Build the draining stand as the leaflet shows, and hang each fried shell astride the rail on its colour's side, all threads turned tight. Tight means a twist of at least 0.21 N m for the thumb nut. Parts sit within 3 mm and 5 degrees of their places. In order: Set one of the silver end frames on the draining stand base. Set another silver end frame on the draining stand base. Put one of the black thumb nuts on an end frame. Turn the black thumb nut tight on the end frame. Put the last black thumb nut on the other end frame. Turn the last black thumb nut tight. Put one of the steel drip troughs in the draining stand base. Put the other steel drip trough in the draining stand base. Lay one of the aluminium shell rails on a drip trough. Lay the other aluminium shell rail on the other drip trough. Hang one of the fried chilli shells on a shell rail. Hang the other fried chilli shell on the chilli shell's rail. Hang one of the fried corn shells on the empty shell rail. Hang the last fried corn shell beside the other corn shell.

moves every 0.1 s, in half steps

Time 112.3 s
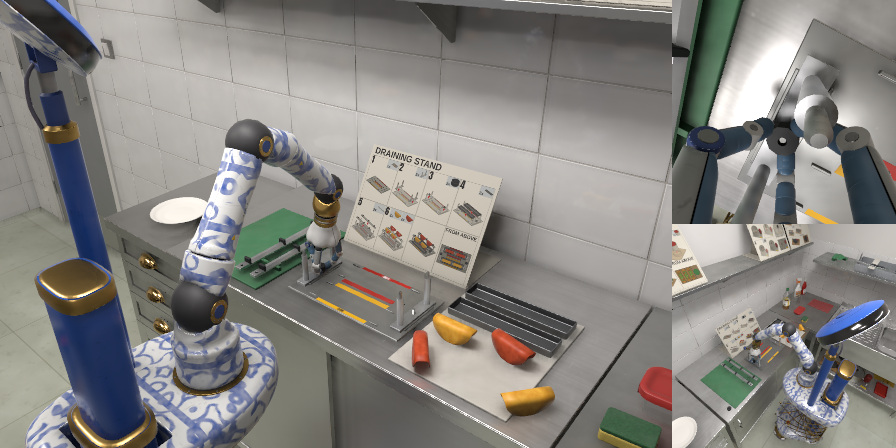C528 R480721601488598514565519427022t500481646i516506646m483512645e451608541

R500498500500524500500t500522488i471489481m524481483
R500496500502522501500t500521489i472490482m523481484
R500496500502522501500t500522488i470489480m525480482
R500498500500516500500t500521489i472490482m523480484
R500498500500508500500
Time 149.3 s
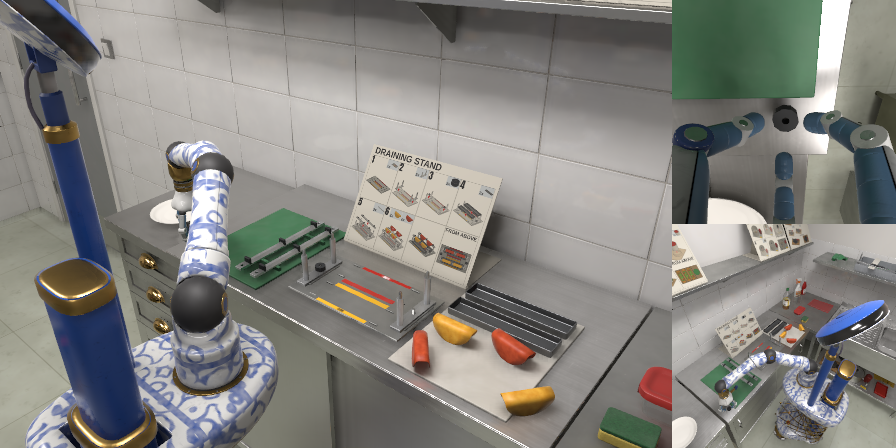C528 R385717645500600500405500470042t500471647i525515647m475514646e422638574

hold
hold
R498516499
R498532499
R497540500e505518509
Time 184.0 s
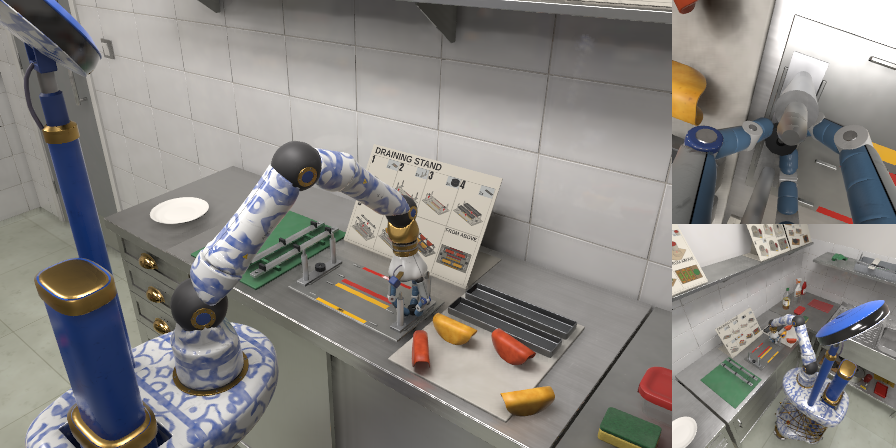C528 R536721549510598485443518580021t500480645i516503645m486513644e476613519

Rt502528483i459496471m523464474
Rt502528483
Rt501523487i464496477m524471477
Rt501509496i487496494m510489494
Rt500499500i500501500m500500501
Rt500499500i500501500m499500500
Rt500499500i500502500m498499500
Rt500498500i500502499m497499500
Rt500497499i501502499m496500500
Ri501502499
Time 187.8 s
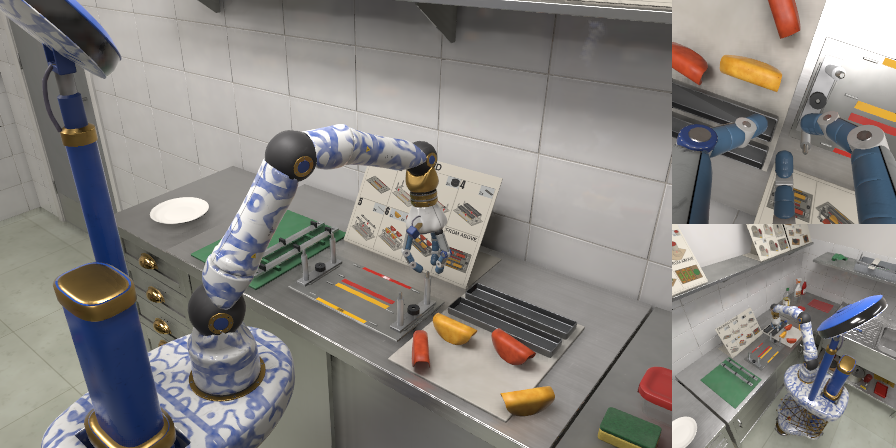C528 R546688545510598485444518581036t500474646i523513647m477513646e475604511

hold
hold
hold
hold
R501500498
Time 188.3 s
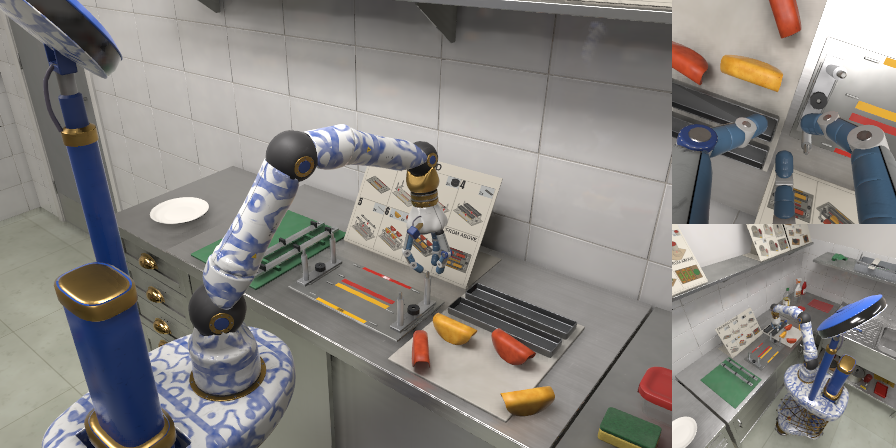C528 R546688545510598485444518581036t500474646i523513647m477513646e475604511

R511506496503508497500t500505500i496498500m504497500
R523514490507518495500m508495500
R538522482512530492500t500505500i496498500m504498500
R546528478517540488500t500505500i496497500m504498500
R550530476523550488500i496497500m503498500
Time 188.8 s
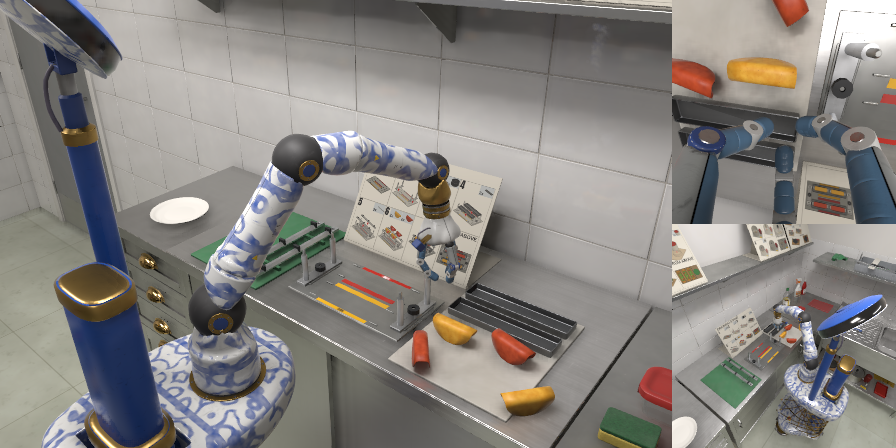C528 R555693541514599491466513593023t500481646i518510647m483510646e477606510

R553530476526556487500t500507497i491495496m509494496
R553530476527558488500t500501500i498499500m501499500
R549528478529558490500t500506498i493496497m507496497
R547528476530558491500t500511495i486492492m513493492
R547530476531558494500t500498501i502501501m497502501
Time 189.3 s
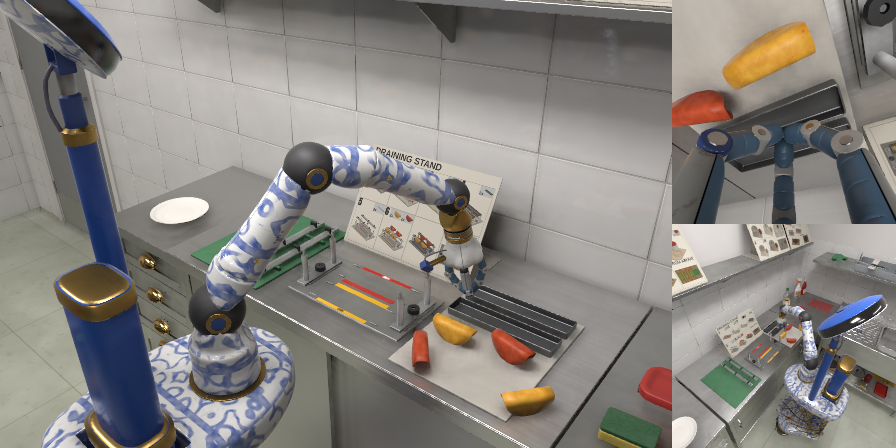C528 R567700536521598505514492599002t500490644i508504643m493504643e483608506

R550532476532558495500t500493503i507504504m493504504
R550534476531556497500
R551536474530552498500
R549538478528544500500
R537536483518526499500
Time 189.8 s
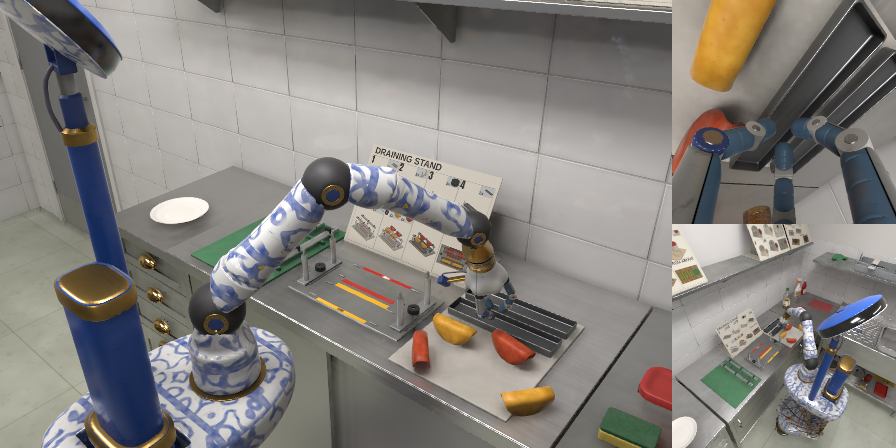C528 R580710530529594519557468575017t500483646i514508647m486508646e491615502

R522528489506510499500
R511514496
hold
R500500500501500498500
hold
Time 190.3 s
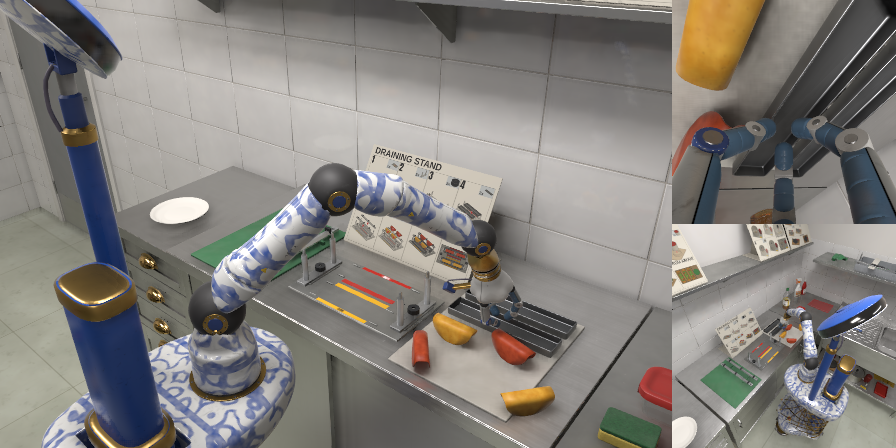C528 R583714529530593520561465572017t500483647i515508647m486508646e494617501

hold
R500508500
R497520500
R497532500
R499538502
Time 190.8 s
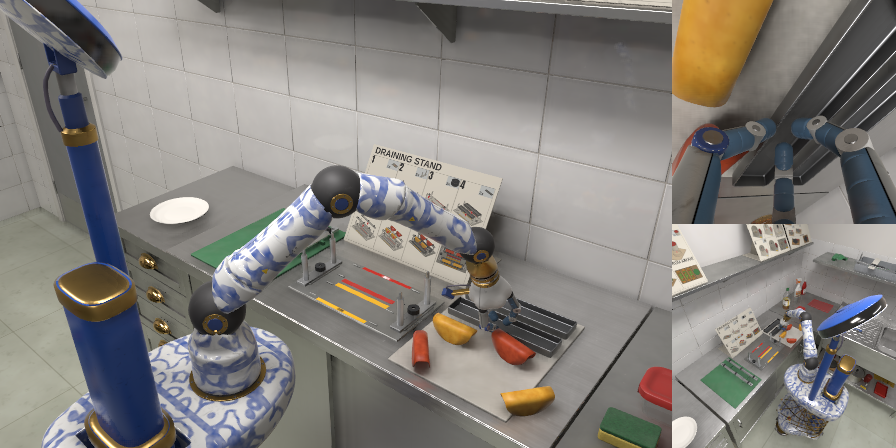C528 R583719529530593520560465572017t500483647i515508647m486508646e495618501

R499534502
R499524502
R500512500
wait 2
Rt500501501i497499500m502499500
Rt500504501i495498500m504498500
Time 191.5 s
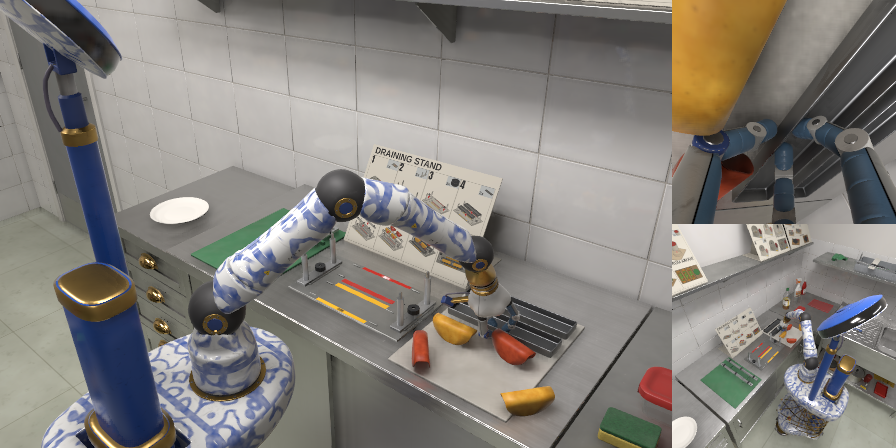C528 R583723529530593520560465572016t500484646i514508647m486508647e497620501

hold
Rt500505500i495497500m504497500
Rt500505500i495497500m505497500
Rt500500499i495496500m505497500
Rt500499499i494496499m506496499
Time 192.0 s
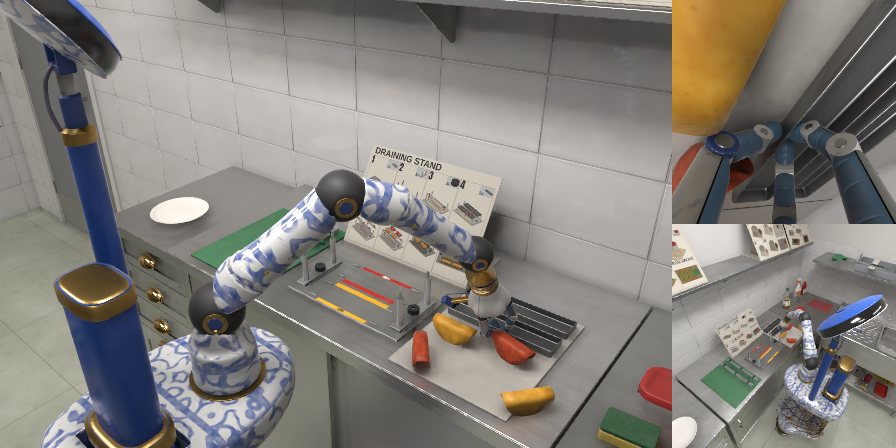C528 R583723529530593520560465572006t500489647i508506648m491506648e497620501

Rt500504498i495496497m505496497
Rt500511496i489492492m511493492
Rt500517492i482488486m518489486
R498498499t500518491i480487485m520488485
R500486500i481487485
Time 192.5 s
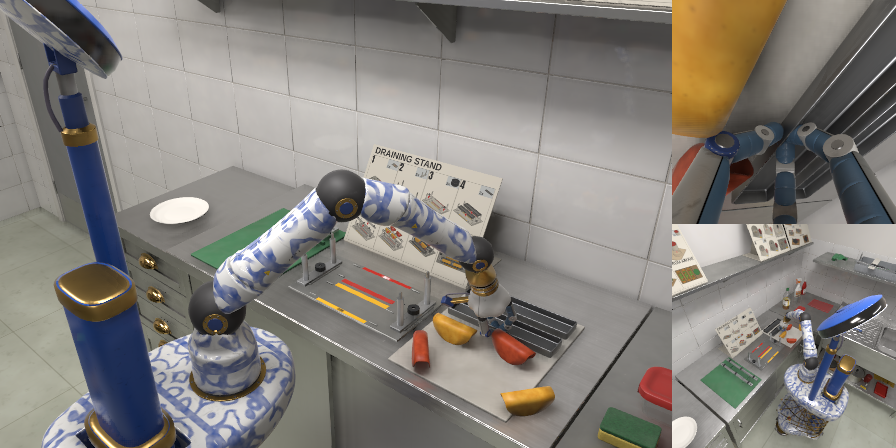C528 R583723529530593520560465572001t500491646i505505647m494505646e497620501

R500468500
R500444500t500516491
R500426500
R496416502
R491418505
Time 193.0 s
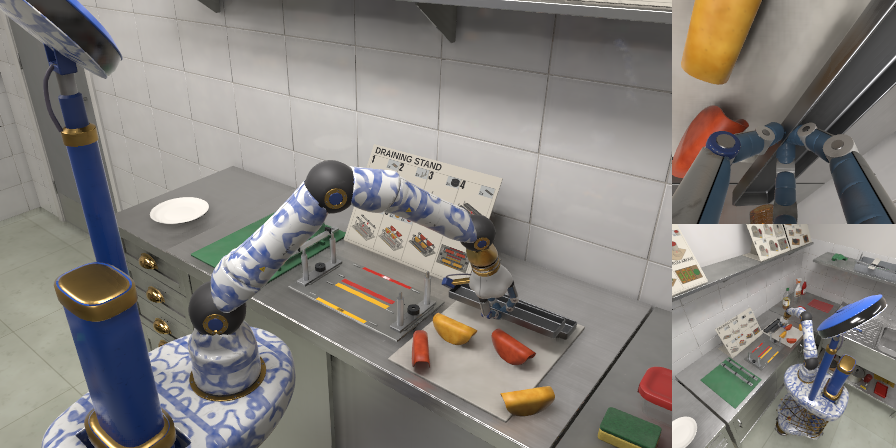C528 R582708529530593520560465572000t500491646i505505647m494505646e491615501

R480420515
R467426525
R449436538
R435448546
R426462554499498502500
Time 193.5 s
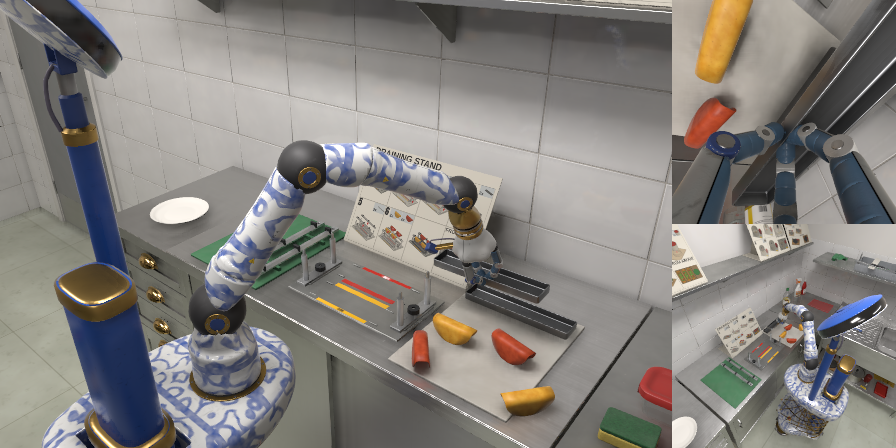C528 R572691537531593520560465572000t500491646i505505647m494505646e479605503

R421472557
R416480561499500504500
R412486562
R410492564
R410494564499500502500
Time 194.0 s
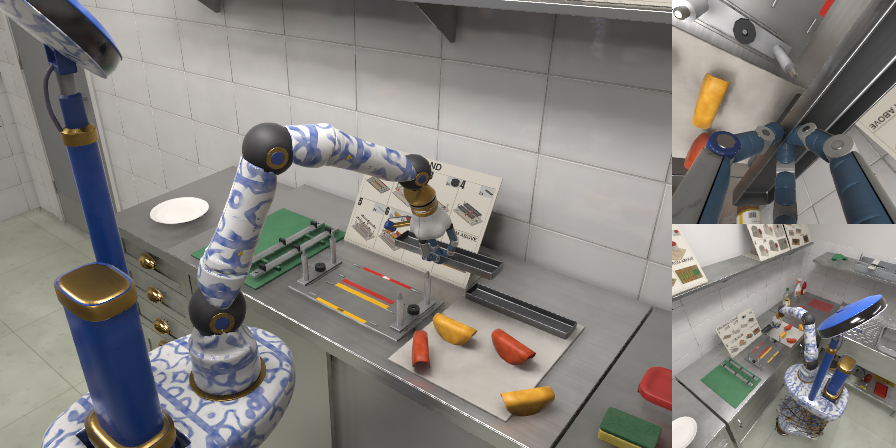C528 R553686551529594519561467572000t500491646i505505647m494505646e463598507

R410494564
R413496564497500503500
R416502561
R420510559500500503500
R422522556500500503500
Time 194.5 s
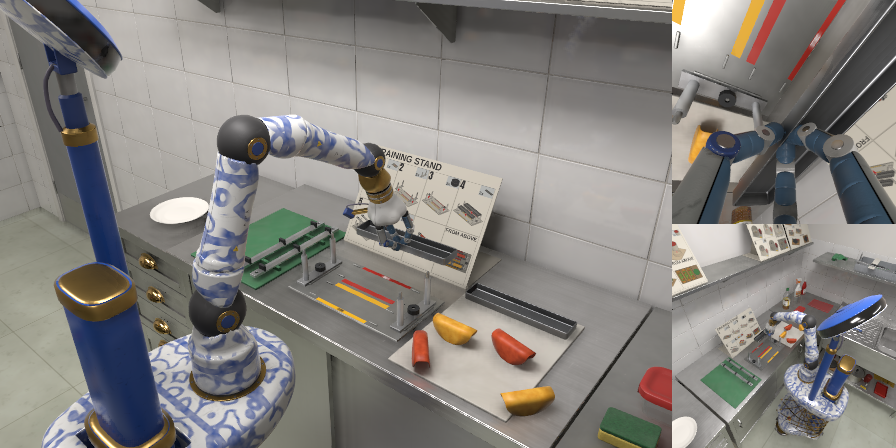C528 R528686569528594517561468572000t500491646i505505647m494505646e453595509

R426532554
R439550544
R454564532
R472574519
R488578508
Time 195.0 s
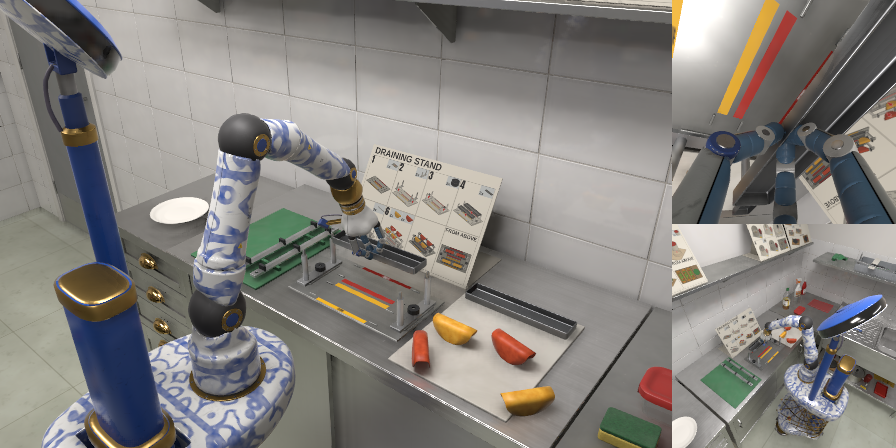C528 R513701580527595517562469572000t500491646i505505647m494505646e454597515

R496578502
R500572500
R498556499
R500538500
R498516499
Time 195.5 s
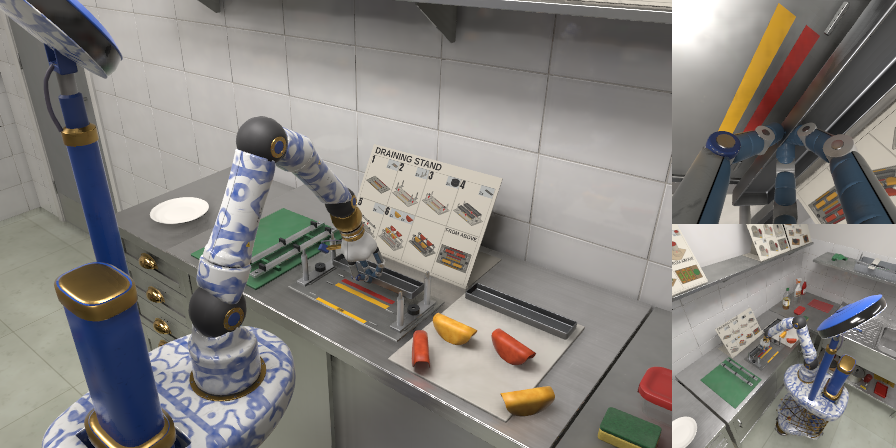C528 R513718580527595517562469572000t500491646i505505647m494505646e460601523

R500504497
R501498498500502500500
hold
hold
hold
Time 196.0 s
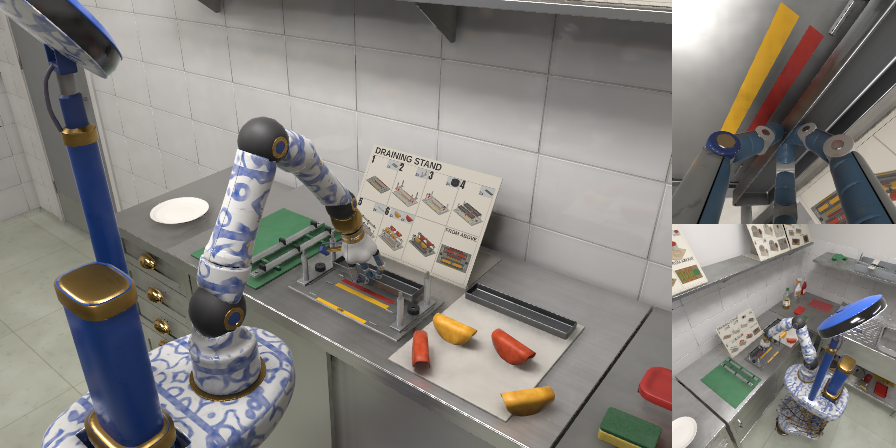C528 R513719580527595517562470572000t500491646i505505647m494505646e460602524

R500502500
R503506500503500500500
R504510501
R503510500502500501500
R500508500
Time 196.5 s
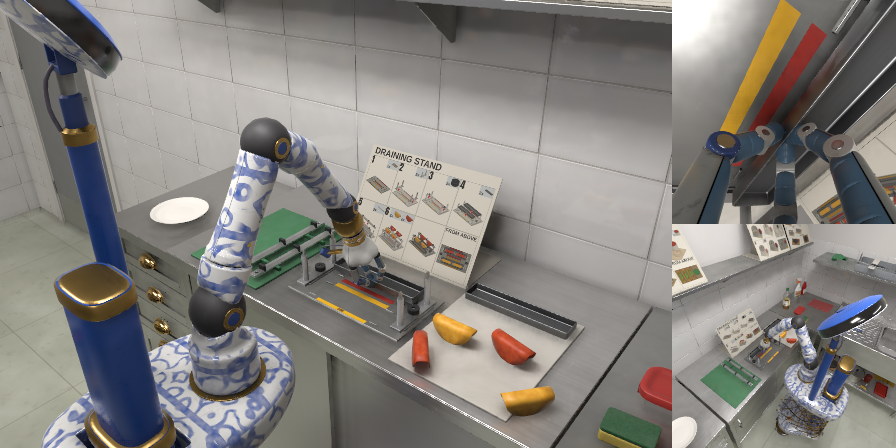C528 R514721580527595518562469572000t500491646i505505647m494505646e461602525

R500506500
R500508500
R500508500
R498506499
R500498500
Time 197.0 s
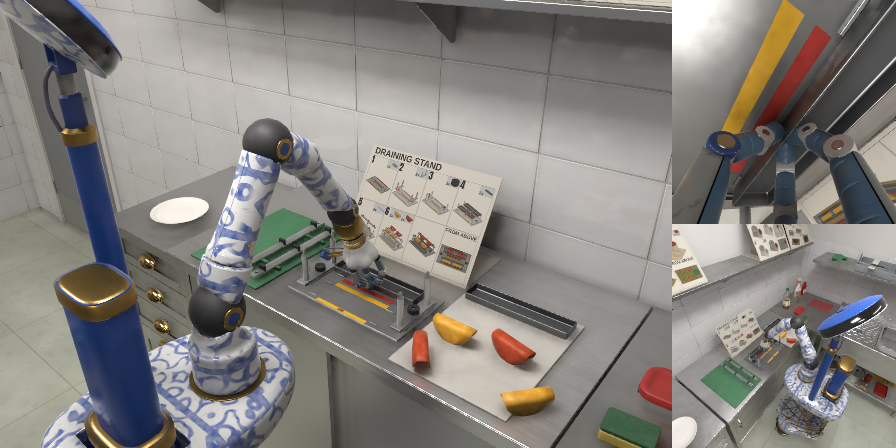C528 R514722580527595518562469572000t500491646i505505646m494506646e462603526

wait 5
R500500500t500515491i482487486m518488486
Rt500509494i489491491m511491491
Rt500499498i501498497m499498497
Rt500493500i509503500m492503500
Rt500493501i510504501m491504501
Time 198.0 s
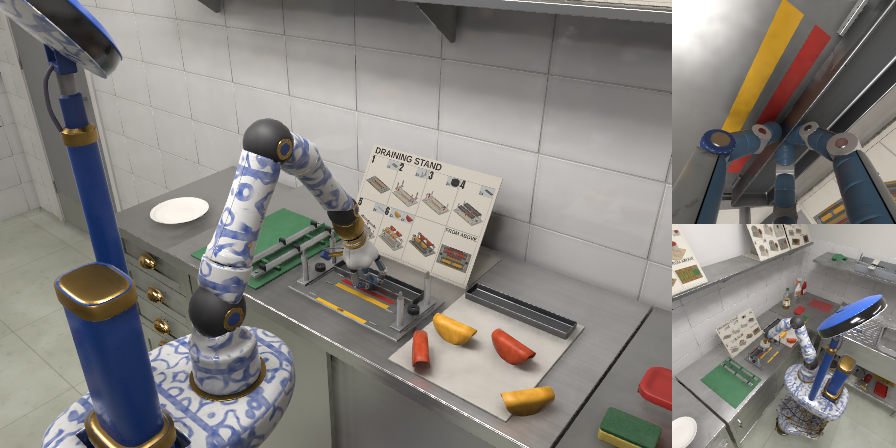C528 R514723580527595518562469572005t500488645i508506645m492506645e462603526

Rt500493502i510504502m491503502
Rt500494501i504502501m496501501
Rt500495501m499500500
Rt500495502i499499500m501500500
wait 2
Rt500495502
hold
R500498497
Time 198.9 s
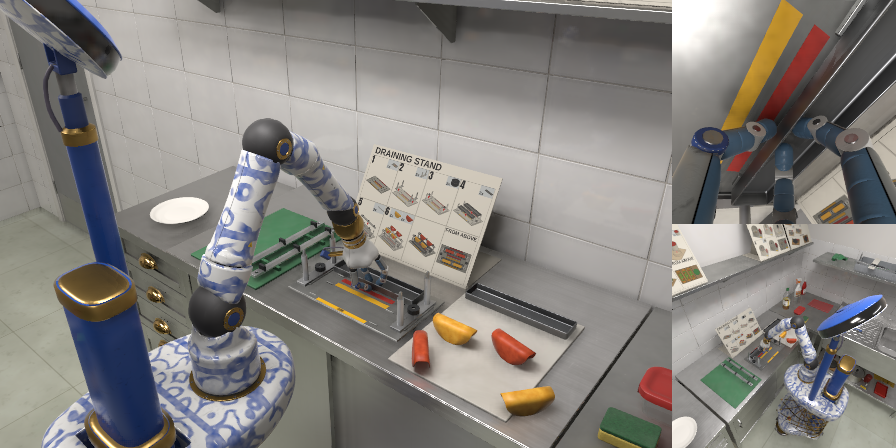C528 R514722580527595518562469572018t500484646i515508647m485509647e462603526

R500486497
R500468500t500496502
R499444502t500501500
R500426500t500503499
R504416495t500504499
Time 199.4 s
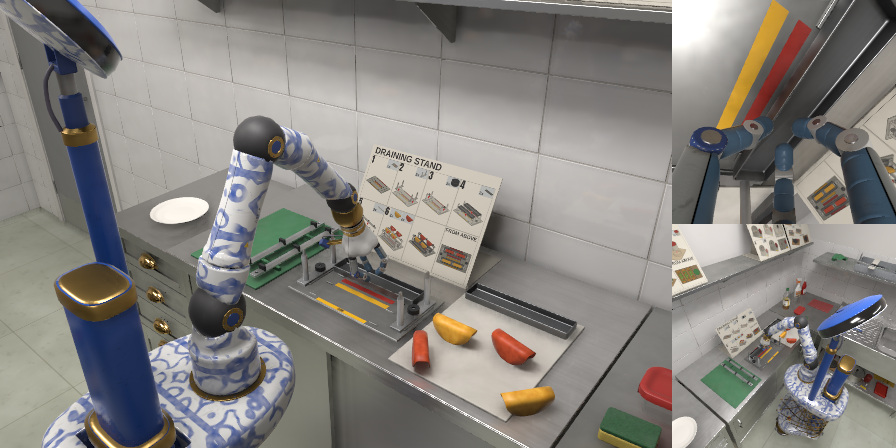C528 R513711580527595518562469572020t500481647i515508647m485509647e458599520

R513416493
R531426487
R553434478
R572452471500498500500
R584470465
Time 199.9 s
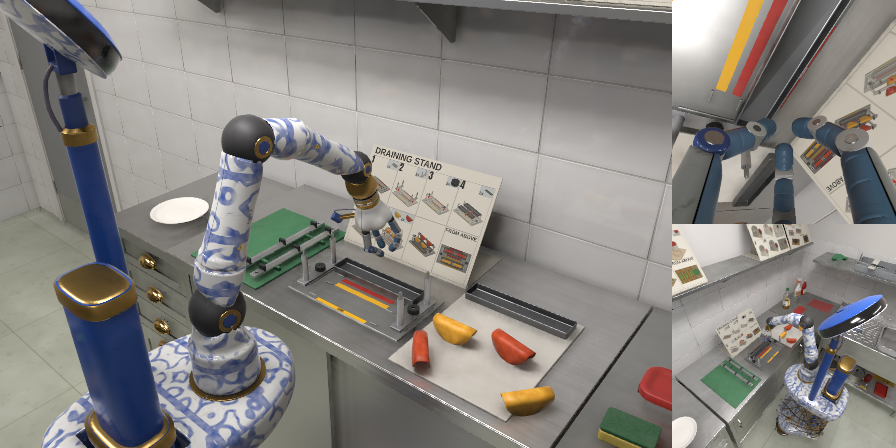C528 R524693575527595518562469572018t500483647i515508647m485509647e456597512

R592486459
R596496457
R599506456500500497500
R602512456
R603512454
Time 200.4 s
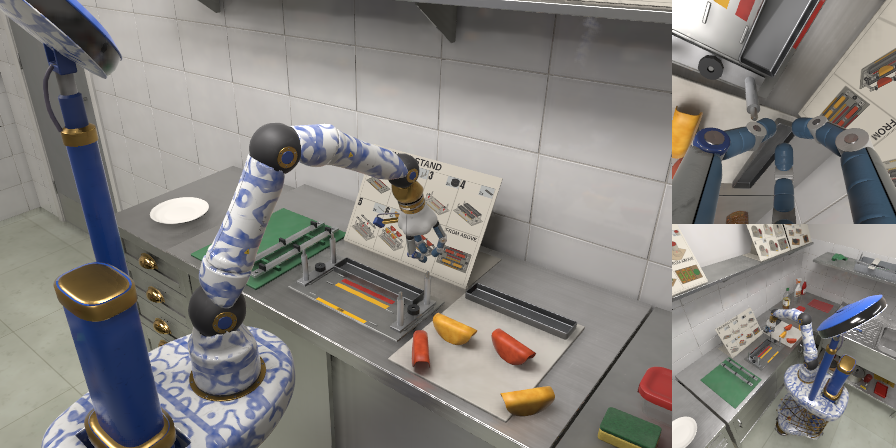C528 R547692565526595518562469572018t500483647i515508647m485509647e469602512

R602512456503500497500
R602514456
R599516456
R596520457500500497500
R594526460
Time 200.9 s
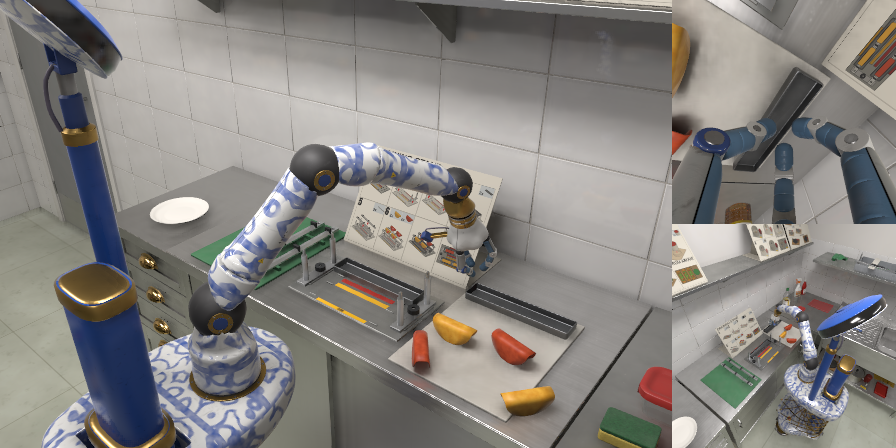C528 R573696553527594519561468572018t500483647i515508647m485509647e487613510

R590534462
R580542464
R567554471501500496500
R549558480
R527550491
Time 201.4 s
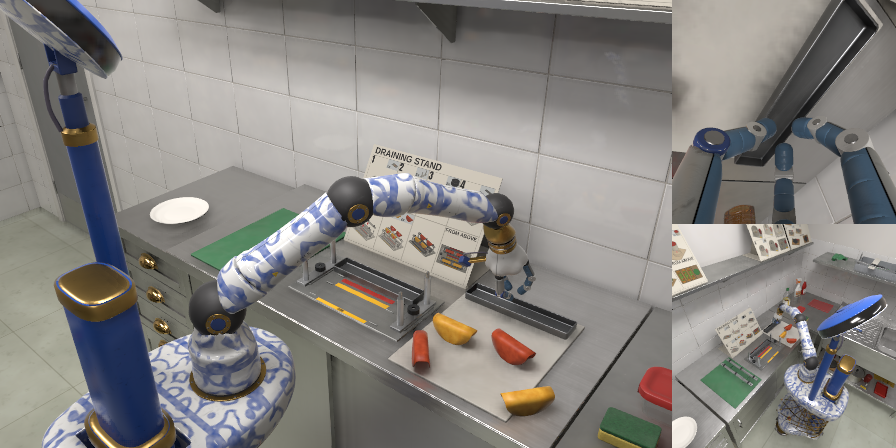C528 R595709544528594519561467572018t500483647i515508647m485509647e502629509

R511536496
R501518498
hold
hold
R499500502
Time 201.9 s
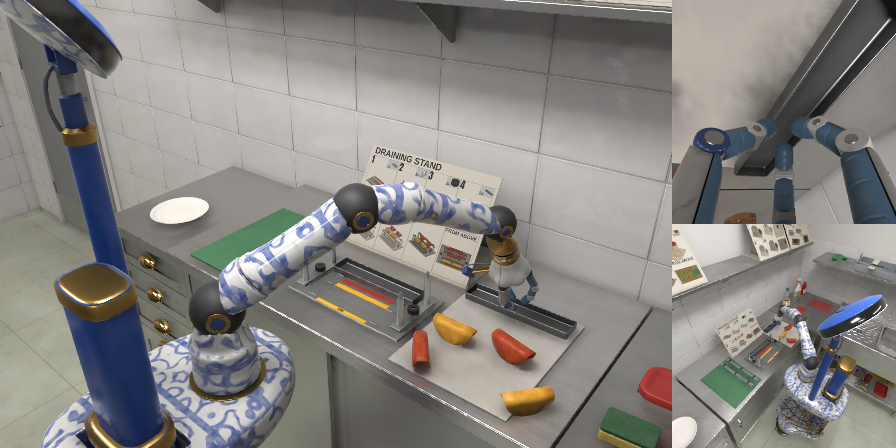C528 R596714543529594519561467572018t500483647i515508647m485509647e504631509

R500510503
R500520503
R502530501
R502536501
R502534501
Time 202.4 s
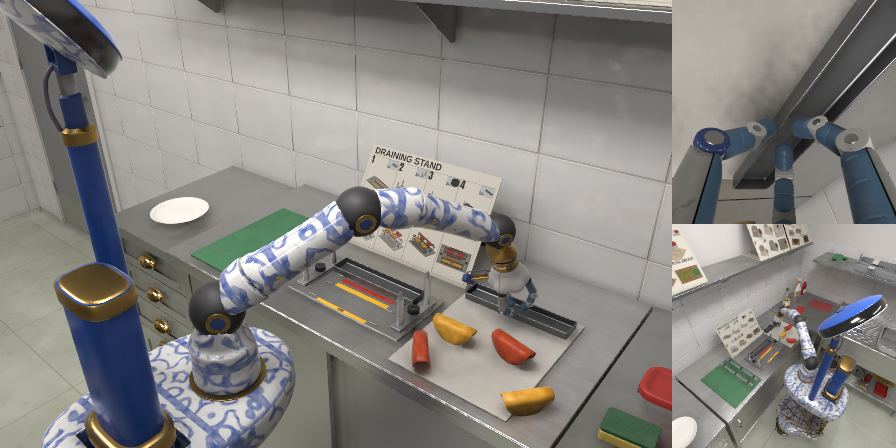C528 R597720543529594519560467572018t500483647i515508647m485509647e505633509

R499526502
hold
R500502500
hold
R500502500t500498500
Rt500502500i497499500m502498500
Rt500504500i495497500m504497500
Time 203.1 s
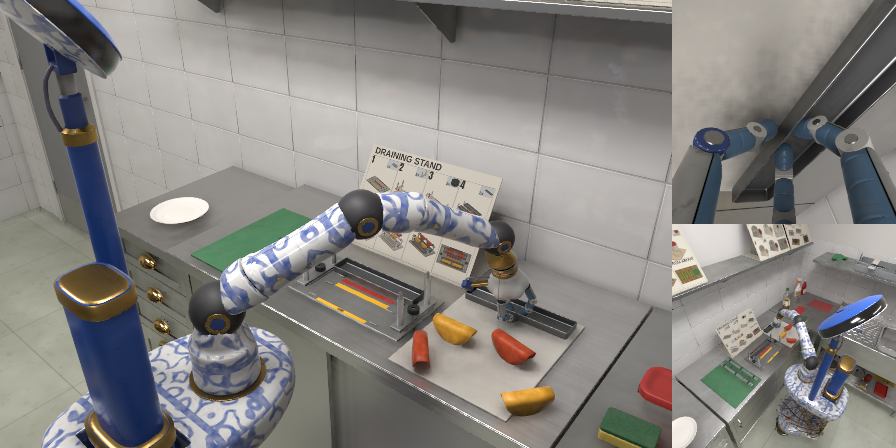C528 R596723544529594519560467572017t500484646i514508647m486508647e506635509

Ri495497500m505497500
Rt500504501i495497500m505497500
Rt500504500i494497499m505497499
Rt500501500i494496499m506497499
Rt500499499i494496499m506496499
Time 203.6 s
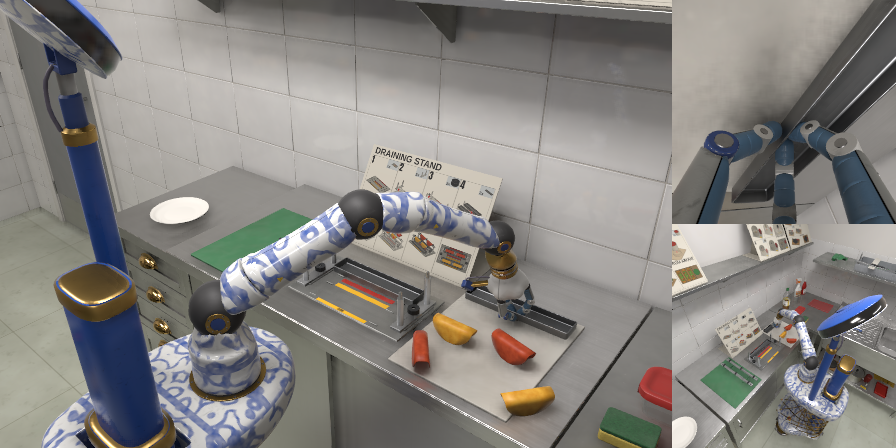C528 R596723544529594519560467572006t500489647i509506648m490506647e506635509

Rm506496499
Rt500508497i492494495m508494495
Rt500514494i485490489m515491489
R500498500t500518491i480487484m520488484
R500486500
R500468500
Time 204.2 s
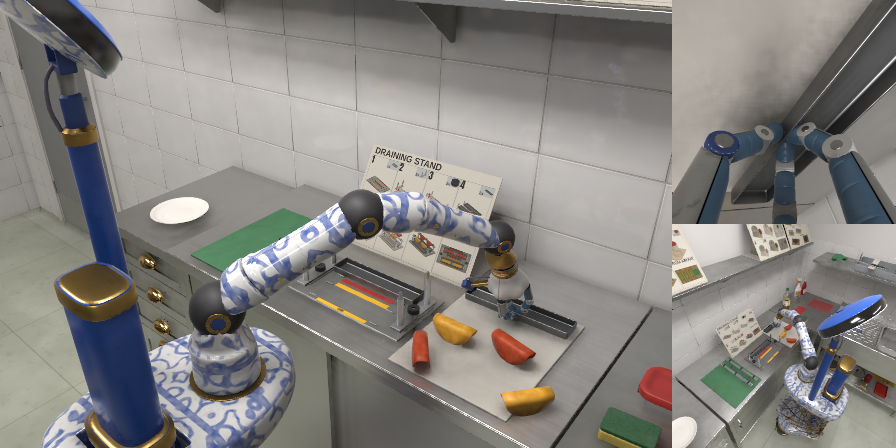C528 R596722544529594519561467572000t500490646i505505647m494505647e505634509

R500444500m518488485
R497426500
R488420503
R473418504
R454426507
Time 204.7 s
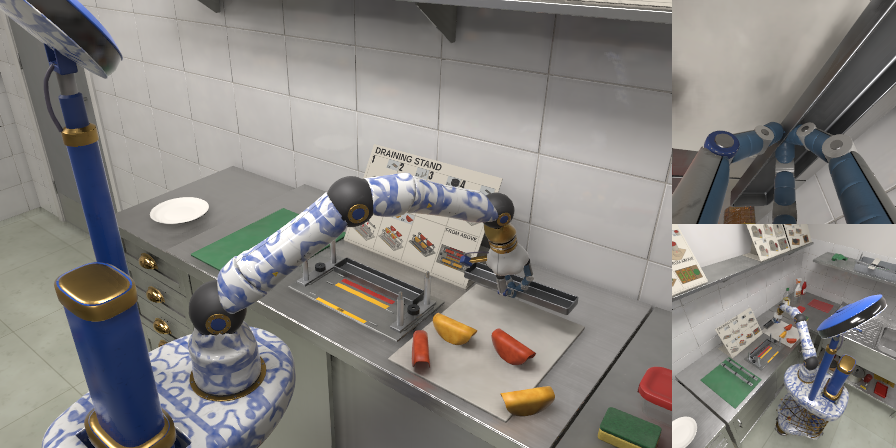C528 R595707544529594519560467572000t500491646i505505647m494505646e500626509

R438436510
R424448511
R412456514
R403468515500500503500
R398476516
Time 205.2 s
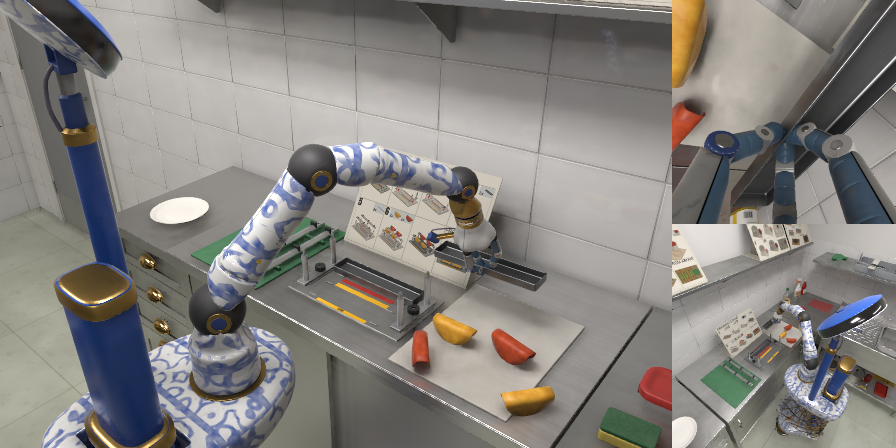C528 R576692547530594519560466572000t500491646i505505647m494504646e482609507

R395484516497500503500
R393486515
R392488516
R391490515
R392490516499500504500
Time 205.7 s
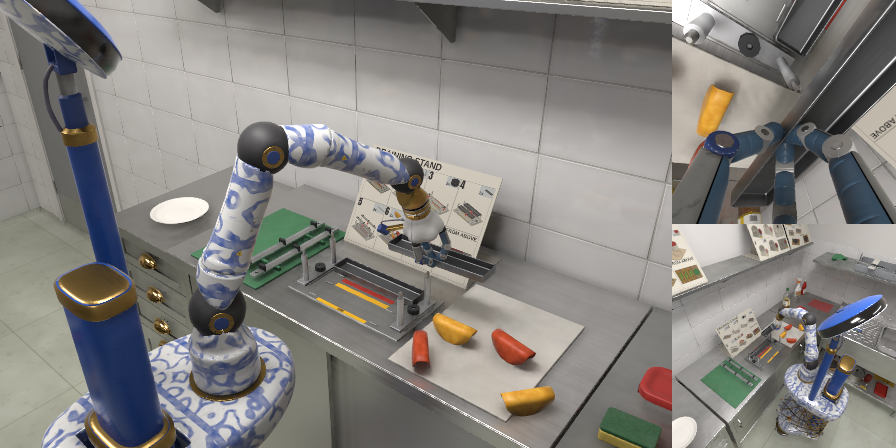C528 R546688551529594518561467572000t500491646i505504647m494504646e461597505

R392490516
R394490517
R394492517
R395498516
R398506516497500503500
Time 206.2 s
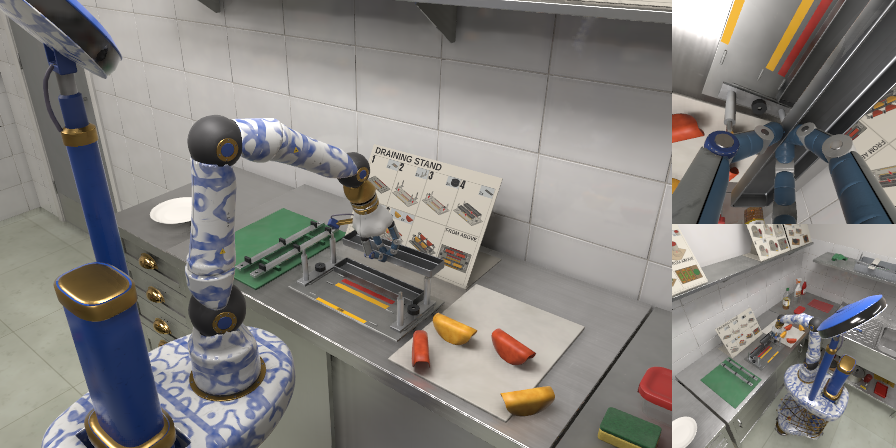C528 R521686556528594518561468572000t500491646i505504647m494504646e441592500

R403518515
R410530513
R424548511500500503500
R443564508
R467574507
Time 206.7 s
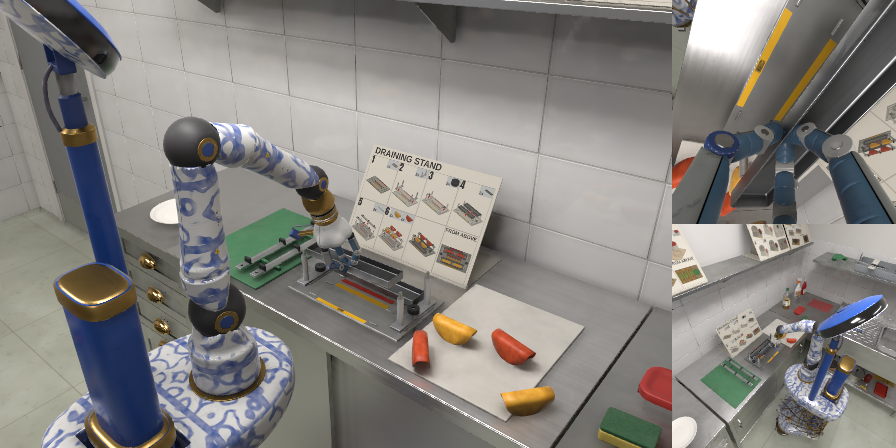C528 R498694559527595517562469573000t500491646i505504647m494504646e434592498

R486578502
R494578501
R499574502
R499556502
R500538500
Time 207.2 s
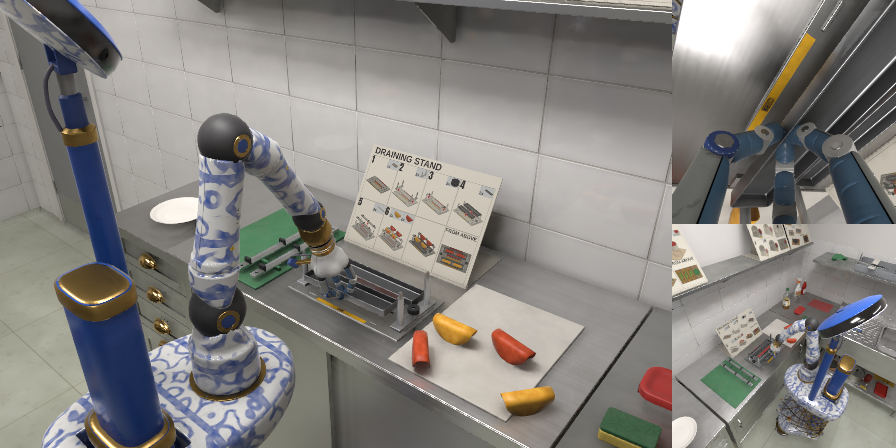C528 R495716560526595517562470573000t500491646i505504647m494504646e447594507

R498518499
hold
hold
hold
R503500500
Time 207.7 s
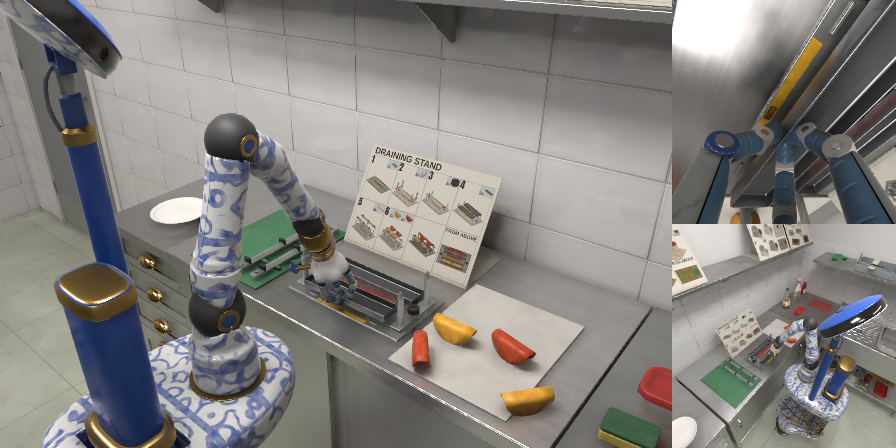C528 R494718559526595517562470573000t500491646i505504647m494504646e448594508

R504504501499498504500
R506508499498498506500
R506510499498498506500
R502508501
R500508500
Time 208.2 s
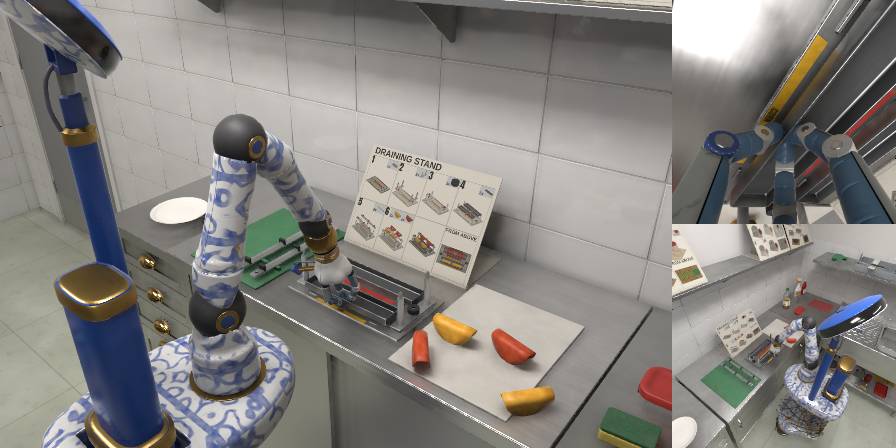C528 R495720560522596516562473574000t500491646i505504647m494504646e452595510

R500508500
R500508500
R500508500
hold
R500498500
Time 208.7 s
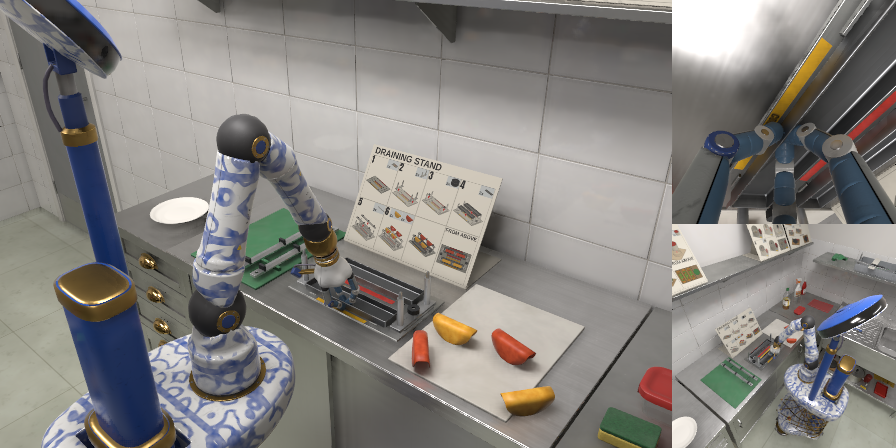C528 R495722560522596516562473574000t500491646i505505646m494504646e453596511

hold
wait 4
R500500500i482488486m518489486
Rt500510494i488491490m512492491
Rt500500498i500498497m501499497
Rt500493500i509503500m492503500
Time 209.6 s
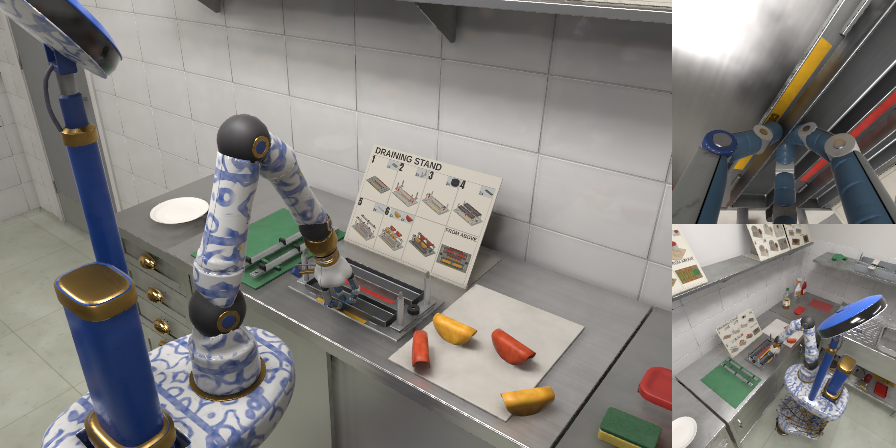C528 R495722560522596516562473574001t500490646i506505646m494505646e453596511

Rt500493501i510504501m492504501
Rt500493501i510504501m492503501
Rt500497501i505502501m496502501
Ri501500500
Rt500498501
hold
Ri499500500
Rt500497501
hold
R498498499t500494501i503502500m498501500
